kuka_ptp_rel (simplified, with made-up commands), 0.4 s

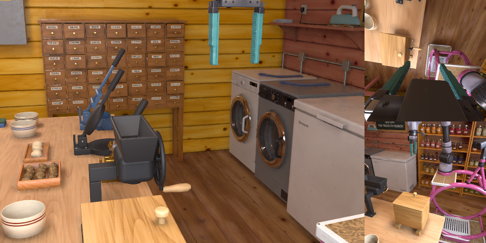R joints -60 7 0 97 -27 91 33, 459 317 1322, 0 0 -100, 0 -100 0, 80. Camera -288 710 1416, 90 -34 -26, -35 -94 1

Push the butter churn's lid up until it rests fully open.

PTP_REL {A1 -0.28, A2 -1.21, A3 0.27, A4 3.46, A5 2.60, A6 -6.72, A7 3.70}
GRIP(40.0)
